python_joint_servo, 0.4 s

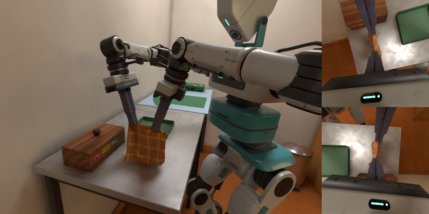R joints 99 2 -90 47 -66 97 -92, 524 15 153, -23 20 -95, 66 75 0, 2. L joints 99 37 -85 112 -90 82 36, 455 75 152, 23 -20 -95, -65 -76 0, 2. Torso joints 293. Base. Camera 611 590 396, -30 -90 -31, -95 30 4
right.servo_j([1.728, 0.036, -1.579, 0.813, -1.149, 1.693, -1.608])
right.gripper.move(0.002)
left.servo_j([1.733, 0.644, -1.491, 1.962, -1.565, 1.430, 0.624])
left.gripper.move(0.002)
torso.move(0.293)
base.move(0.000, 0.000, 0.000)

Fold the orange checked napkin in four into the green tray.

right.servo_j([1.803, 0.268, -1.556, 1.295, -1.117, 1.588, -1.113])
right.gripper.move(0.004)
left.servo_j([1.770, 0.637, -1.419, 1.980, -1.431, 1.498, 0.412])
left.gripper.move(0.004)
